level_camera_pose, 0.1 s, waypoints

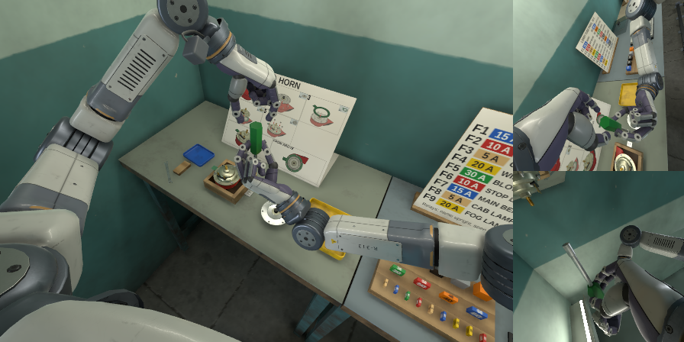R -2 376 414, -9 -57 81, -99 0 -11, 19, tips 15 29 124, 23 64 125, 4 63 125, -10 43 56, -22 42 51. L -3 294 417, 0 100 1, -99 0 -11, 27, tips 15 -17 124, 15 -76 125, 6 -44 74, -10 -40 66, -21 -39 60. Base. Head 24 48. Camera 645, 0 74 67, 100 0 0
R500594354491443581401500489019t500500500i500500500m500500500r500500500l500500500 L499574354500600501401500489027t500500500i500500500m500500500r500500500l500500500 B500500500 E500500

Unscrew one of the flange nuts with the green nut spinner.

R500594354491443582401499489005t505541479i497478491m501479490l501499501 L500575354500600501401500489028t499500500i501500500m500500501r500500498l500501500 E499500
